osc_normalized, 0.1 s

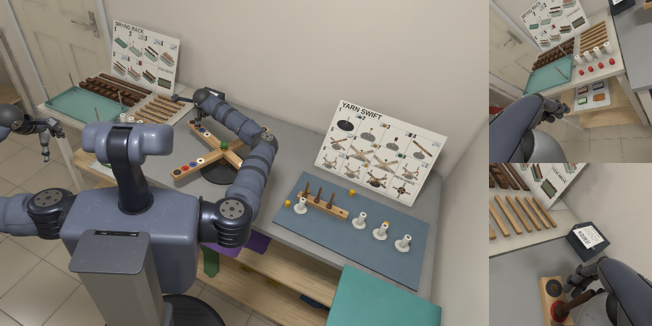R 707 -62 131, 2 8 -100, 100 4 2, 40, tips 15 17 125, 24 72 125, 6 72 125, -10 40 65, -21 39 59. L 380 372 242, 0 0 -100, -100 0 0, 96, tips 15 12 123, 21 -106 124, 4 -106 125, -13 -107 122, -28 -104 102. Base. Camera -444 -218 1009, 72 -4 -69, 1 -100 7

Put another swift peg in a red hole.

[-0.005, 0.000, 0.102, 0.000, 0.000, 0.000, 0.26, 0.000, 0.000, 0.000, 0.000, 0.000, 0.000, 0.000, 0.000, 0.000, 0.000, 0.000, 0.000, -0.001, 0.000, 0.007, 0.000, 0.000, 0.000, 0.000, 0.000, 0.000, -1.00, 0.000, 0.000, 0.000, 0.000, 0.000, 0.000, 0.000, 0.000, 0.000, 0.000, 0.000, 0.000, 0.000, 0.000, 0.000, 0.000, 0.000, 0.000]
